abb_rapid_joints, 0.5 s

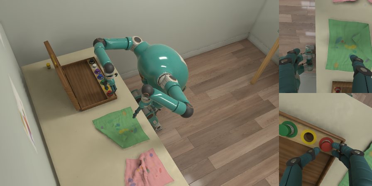R joints 140 38 -75 92 107 -95 -30, 472 51 68, 0 0 -100, -43 90 0, 30, tips 0 -24 145, 12 24 147, -12 24 146. L joints -24 107 95 110 -62 116 41, 369 388 157, -1 0 -100, 100 -1 -1, 126, tips 0 75 145, 12 -74 147, -12 -74 147. Torso joints 242. Base. Camera 940 1166 1554, -35 -52 -78, -88 47 8
T_ROB_R: MoveAbsJ [140.2,37.5,-75.2,91.6,106.7,-95.4,-29.6], vmax, fine, tool0;
T_ROB_R: g_MoveTo 30.2;
T_ROB_R: Set_thumb [0.0,-23.5,145.5];
T_ROB_R: Set_index [11.5,24.1,146.6];
T_ROB_R: Set_middle [-11.5,23.5,146.4];
T_ROB_L: MoveAbsJ [-23.7,107.2,95.3,110.2,-62.1,116.0,40.8], vmax, fine, tool0;
T_ROB_L: g_MoveTo 126.1;
T_ROB_L: Set_thumb [0.0,75.1,145.4];
T_ROB_L: Set_index [11.5,-74.1,146.5];
T_ROB_L: Set_middle [-11.5,-74.1,146.5];
Set_torso [241.7];
Set_base [0.0,0.0,0.0];

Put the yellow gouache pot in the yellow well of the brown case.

T_ROB_R: MoveAbsJ [144.8,37.1,-72.2,86.2,110.4,-101.1,-31.7], vmax, fine, tool0;
T_ROB_R: g_MoveTo 45.5;
T_ROB_R: Set_thumb [0.0,-32.1,145.4];
T_ROB_R: Set_index [11.5,30.4,146.5];
T_ROB_R: Set_middle [-11.5,31.1,146.5];
T_ROB_L: MoveAbsJ [-23.8,107.1,95.2,110.3,-62.1,115.8,40.7], vmax, fine, tool0;
Set_base [0.1,-0.2,0.0];
